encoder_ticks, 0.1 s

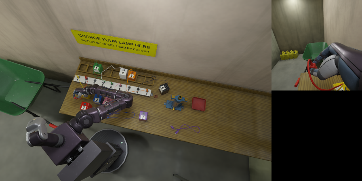R joints -45 62 27 132 100 -28 11, 347 -205 252, 9 76 -64, 98 6 20, 3, tips 13 27 104, 15 48 106, 5 38 53, -9 36 47, -18 35 43. Torso joints 814. Base. Camera -291 -253 1387, 26 -26 -93, -73 -68 -1
1539,2756,2352,3551,3183,1732,2173,3,13,27,104,15,48,106,5,38,53,-9,36,47,-18,35,43,814,0,0,2048

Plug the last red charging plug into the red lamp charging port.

1472,2703,2336,3571,3026,1795,2324,0,15,36,102,15,39,102,5,37,53,-9,36,47,-18,34,44,814,0,0,2048
